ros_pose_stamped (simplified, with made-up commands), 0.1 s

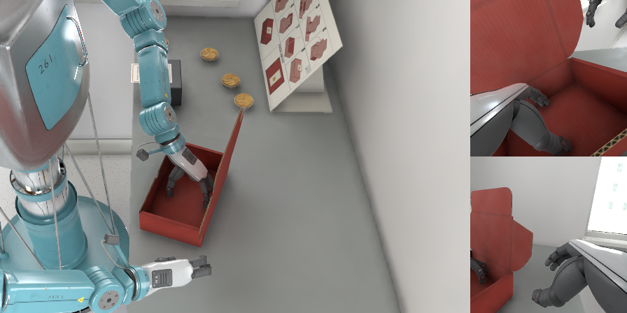R 473 -243 899, 16 66 -74, 96 7 27, 51, tips 15 14 124, 21 80 125, 4 80 125. L 422 -20 797, 0 -27 -96, -100 9 -2, 81, tips 19 -2 125, 21 -95 126, 7 -101 123. Base. Camera 567 -756 1956, -4 61 -79, 97 20 11
right_pose: {position: {x: 0.4732, y: -0.2435, z: 0.8990}, orientation: {x: -0.598, y: -0.715, z: -0.323, w: 0.162}}
right_gripper: {position: 0.0515}
right_thumb: {thumb_x: 0.0151, thumb_y: 0.0136, thumb_z: 0.1240}
right_index: {index_x: 0.0209, index_y: 0.0799, index_z: 0.1253}
right_middle: {middle_x: 0.0039, middle_y: 0.0803, middle_z: 0.1248}
left_pose: {position: {x: 0.4224, y: -0.0198, z: 0.7973}, orientation: {x: 0.667, y: -0.732, z: 0.101, w: 0.095}}
left_gripper: {position: 0.0813}
left_thumb: {thumb_x: 0.0194, thumb_y: -0.0017, thumb_z: 0.1246}
left_index: {index_x: 0.0208, index_y: -0.0953, index_z: 0.1255}
left_middle: {middle_x: 0.0066, middle_y: -0.1008, middle_z: 0.1235}
base: {forward: 0.0000, left: 0.0000, turn_left: 0.000}

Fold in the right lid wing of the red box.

right_pose: {position: {x: 0.4961, y: -0.2410, z: 0.9006}, orientation: {x: -0.635, y: -0.658, z: -0.345, w: 0.210}}
right_gripper: {position: 0.0513}
right_thumb: {thumb_x: 0.0144, thumb_y: 0.0143, thumb_z: 0.1241}
right_index: {index_x: 0.0211, index_y: 0.0798, index_z: 0.1253}
right_middle: {middle_x: 0.0039, middle_y: 0.0803, middle_z: 0.1247}
left_pose: {position: {x: 0.4174, y: -0.0142, z: 0.7800}, orientation: {x: 0.671, y: -0.730, z: 0.087, w: 0.099}}
left_gripper: {position: 0.0834}
left_thumb: {thumb_x: 0.0149, thumb_y: 0.0010, thumb_z: 0.1248}
left_index: {index_x: 0.0207, index_y: -0.0953, index_z: 0.1255}
left_middle: {middle_x: 0.0038, middle_y: -0.0972, middle_z: 0.1251}
base: {forward: -0.0001, left: -0.0002, turn_left: -0.001}
